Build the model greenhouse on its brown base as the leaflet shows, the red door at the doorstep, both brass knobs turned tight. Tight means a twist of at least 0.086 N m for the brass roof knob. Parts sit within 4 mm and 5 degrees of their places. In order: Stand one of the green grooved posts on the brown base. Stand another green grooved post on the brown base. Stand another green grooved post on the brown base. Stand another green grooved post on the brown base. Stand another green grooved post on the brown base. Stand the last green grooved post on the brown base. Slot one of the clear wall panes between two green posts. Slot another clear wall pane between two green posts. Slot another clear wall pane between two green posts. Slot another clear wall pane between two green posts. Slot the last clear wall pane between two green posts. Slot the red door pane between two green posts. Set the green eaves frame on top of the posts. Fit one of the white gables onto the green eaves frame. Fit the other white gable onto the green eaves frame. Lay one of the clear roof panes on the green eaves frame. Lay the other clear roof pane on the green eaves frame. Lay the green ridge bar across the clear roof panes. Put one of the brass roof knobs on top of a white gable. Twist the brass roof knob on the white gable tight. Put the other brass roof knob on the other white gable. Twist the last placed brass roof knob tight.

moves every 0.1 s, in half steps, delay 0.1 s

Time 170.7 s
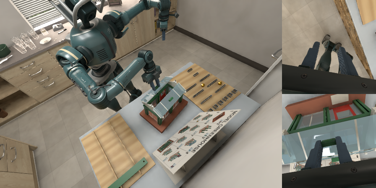C554 R501658371521595478570501572029e436614331 L520641473500600500491501400040e495603542

R507524491
R504518496
R502510498
hold
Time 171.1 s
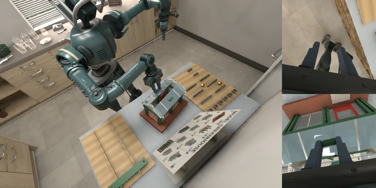C554 R502663369521595478570501572029e436616331 L520641473500600500491501400040e495603542

hold
hold
R500498500500500502515
hold
R500500502500500500500
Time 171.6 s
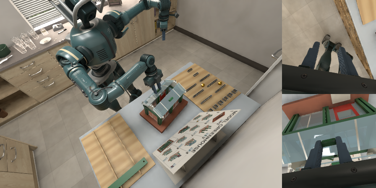C554 R502663369521595478570501572033e436616331 L520641473500600500491501400040e495603542

hold
R500490500
R500472500
R500446496500502500500
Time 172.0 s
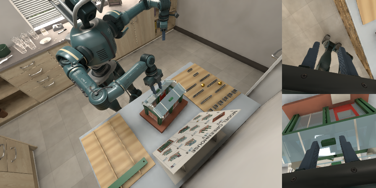C554 R502662369521595478570501572044e436615331 L520641473500600500491501400040e495603542

R495424488500506500500
R487420469502514502500
R479428446504526502500e472448478
R469454423504538504500e457452470
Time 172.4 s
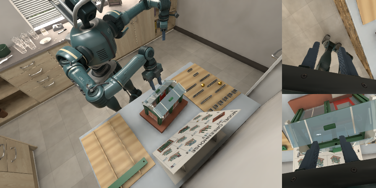C554 R501649367519596478573501568044e435609330 L520641473500600500491500400040e495603542

R461480405507548505500
R456506392509554505500
R456524388508556503500
R456538390508554503506
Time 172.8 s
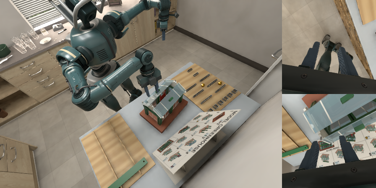C554 R494643348510597478591500541044e425604322 L520641473500600500491500400040e495604542

R458542389508554501500
R458544389510556501500
R458542389510556499500
R458544389510556499500
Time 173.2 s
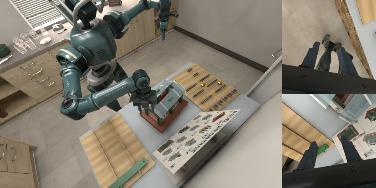C554 R483653321499599484600500497050e409610315 L520641473500600500491500400040e495604542

R458542391508554499500
R458544391508554497500
R460546391508554495500
R462550395506552495500
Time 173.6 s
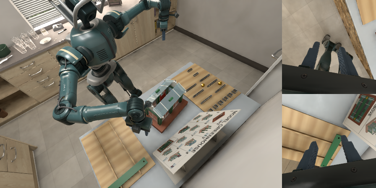C554 R474662299496600492591500459050e401614313 L520641473500600500491500400040e495604542

R465554403506550495500
R468560413506546495500
R473568422504540496500
R480576436502530496500
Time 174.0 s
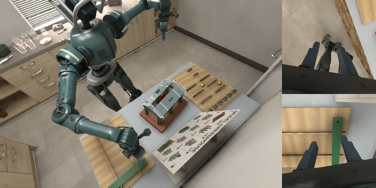C554 R466674279497600498571501429050e400618313 L520641473500600500491500400040e495604542

R486580453502522496500
R493570472502514498500
R497554488
R502532498
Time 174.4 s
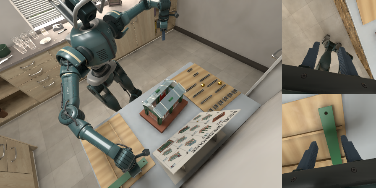C554 R463689270499600500560501420050e404624314 L520641473500600500491501400040e495604542

R500514500498500498500
hold
hold
hold
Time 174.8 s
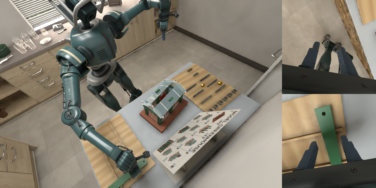C554 R463692270500600499560499420050e404625314 L520641473500600500491501400040e495604542

R502514500
R504532502
R504546502
R502548500
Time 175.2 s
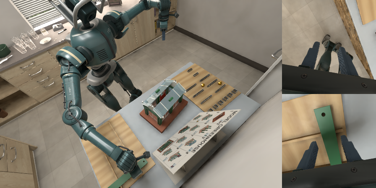C554 R464696270500600499560500420050e406627316 L520641473500600500491501400040e495604542

R500540500
R500528500500500500460
R500516500500500500460
R500508500500500500460
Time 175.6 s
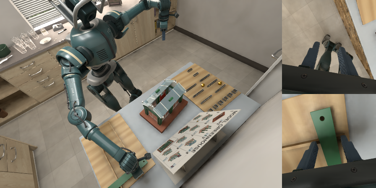C554 R464703270499600499560500420050e408630317 L520641473500600500491501400040e495604542

R502502500500500500460
R500500500500500500490
R500500500500500500490
R500500500500500500490
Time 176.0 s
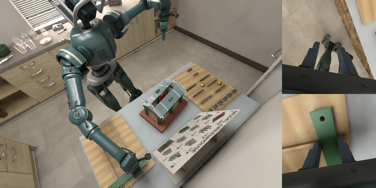C554 R464704270499600499560500420035e408630317 L520641473500600500491500400040e495604542

hold
hold
R500500500500500500515
hold
hold
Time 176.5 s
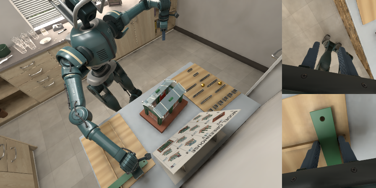C554 R464704270499600499560500420049e408630317 L520641473500600500491501400040e495604542

hold
R500492500
R500478500
R500464500
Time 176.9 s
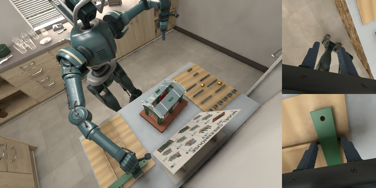C554 R464702270499600499560500420050e408630317 L520641473500600501491501400040e495604542

R500452500
R500452500
R500462500
R498476500
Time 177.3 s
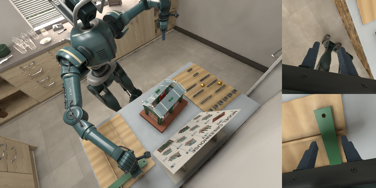C554 R464693270500600499560500420050e405626315 L520641473500600500491501400040e495604542

hold
hold
hold
R509504507
R517508512
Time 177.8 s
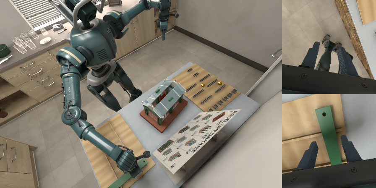C554 R464692270500600499560500420050e404625315 L520641473500600500491501400040e495604542

R517522511
R509536505
R502544502
R502542502
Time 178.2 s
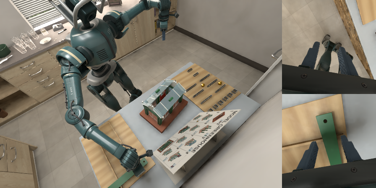C554 R466696272499600499560500420050e407627316 L520641473500600500491500400040e495604542

R500534500
R500524500500500500460
R500514500500500500460
R500506500500502500460
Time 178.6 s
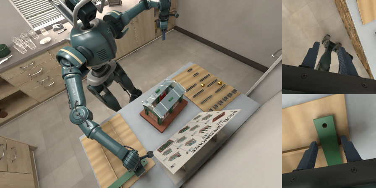C554 R467703272499600500560500420047e410630317 L520641473500600500491501400040e495604542

R500502500500500500462
hold
hold
hold
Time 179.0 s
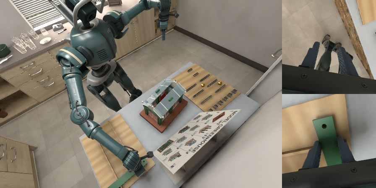C554 R466704272499600499560500420035e410631318 L520641473500600500491500400040e495604542

hold
R500480500
R500458500
R502428504
R507412511
R514404523
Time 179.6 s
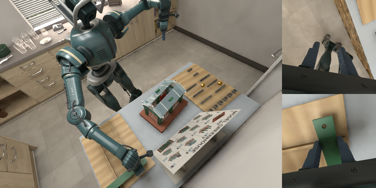C554 R467694273500600499560500420035e406625315 L520641473500600501491501400040e495604542

R523406536500498500500e489456491
R533414553500496502500
R540420565500496502500
R551430580500496500500
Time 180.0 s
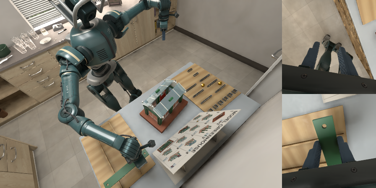C554 R473675281499600499561500421035e405617314 L520641473500600501491501400040e495603542

R556442587500496500500
R561452597500494502500
R564458603
R566464602500494500500
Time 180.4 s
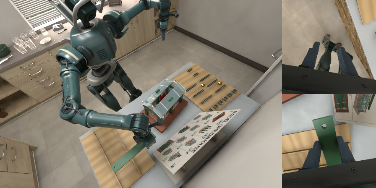C554 R485663300499600499563500423035e413613316 L520641473500600501491501400040e495603542

R566466604500494500500
R566466606500494500500
R568466606500494500500
R566466602
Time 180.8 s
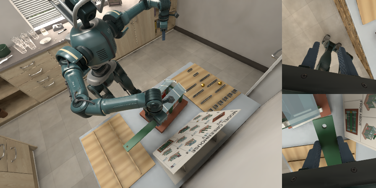C554 R497657320499600498566499425035e423611321 L520641473500600501491501400040e495603542

R566466604500496500500
R566466604500494500500
R566470602498494500500
R566472602498494500500
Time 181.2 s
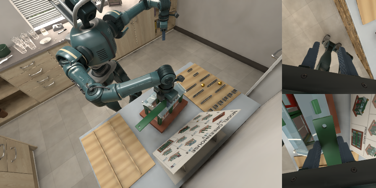C554 R511650341499600499568500427035e438608333 L520641473500600501491501400040e495603542

R561478599500494500500
R556486591
R547500576500496500500
R533512549
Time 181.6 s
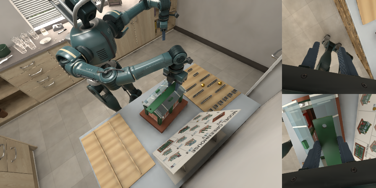C554 R525645364498600498571500430035e454603355 L520641473500600501491501400040e495603542

R518518526
R507516509
hold
hold
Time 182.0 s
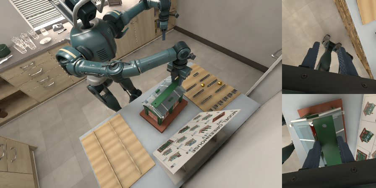C554 R529648369499600498572500431035e456604359 L520641473500600501491501400040e495603542

hold
R489504511
R476510522500500498500
R472518525
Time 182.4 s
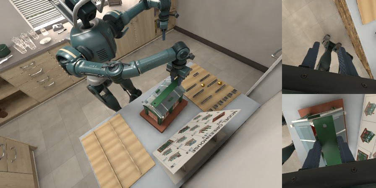C554 R526649372500600498572499431035e454605356 L520641473500600500491500400040e495603542

R476524520
R485526513502500500500
R494524505
R500514500
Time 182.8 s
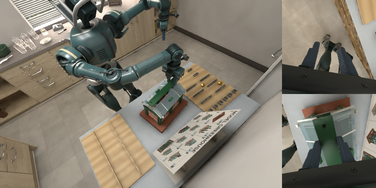C554 R523654374500600499572499431035e452609351 L520641473500600500491500400040e495603542

hold
hold
hold
R500506500
R500512500
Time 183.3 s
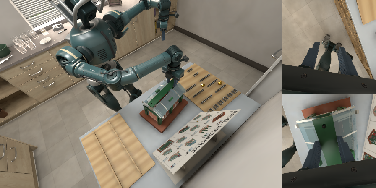C554 R523655375501600499572499431035e452609351 L520641473500600500491501400040e495603542

R500514500
R500512500
hold
hold
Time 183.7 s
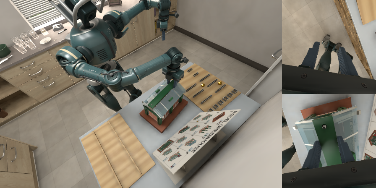C554 R523658375500600499572499431035e452611351 L520641473500600500491501400040e495603542

hold
R500500500500500500515
hold
hold
hold
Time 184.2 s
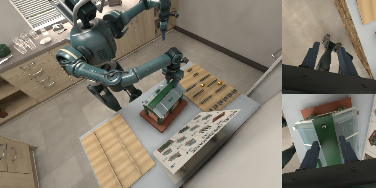C554 R523658375501600499572499431048e452611351 L520641473500600500491501400040e495603542

R500492500
R500474500
R494462497
R479460488
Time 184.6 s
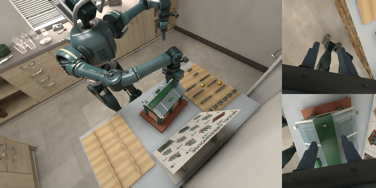C554 R523654375501600499572499431050e452608351 L520641473500600500491501400040e495603542

R457464474
R432470458
R411476448
R400482441
